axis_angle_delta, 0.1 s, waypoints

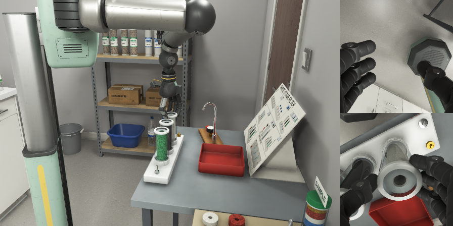R 401 -46 1019, 3 3 -100, 73 68 5, 49, tips 0 -30 144, 23 24 145, 0 37 147, -23 30 147. L 524 549 1253, 1 -1 -100, 11 -99 1, 52, tips 0 36 145, 23 -33 147, 0 -34 146, -23 -34 146. Base. Camera 125 -1115 1429, 24 91 -34, 97 -25 0

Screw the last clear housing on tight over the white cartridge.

right position: 0.1 -0.2 0.0; rotation: -0.61 -0.50 -0.62 0.6; gripper: 3.4; thumb: 0.0 1.1 -0.3; index: 0.0 -0.3 -0.1; middle: 0.0 -1.0 -0.1; ring: 0.0 -0.8 -0.2
left position: 0.0 0.0 0.0; gripper: 5.2; thumb: 0.0 0.1 0.0; index: 0.0 0.1 -0.1; middle: 0.0 -0.1 0.0; ring: 0.0 0.0 0.0
base: 0.0 0.0 0.0
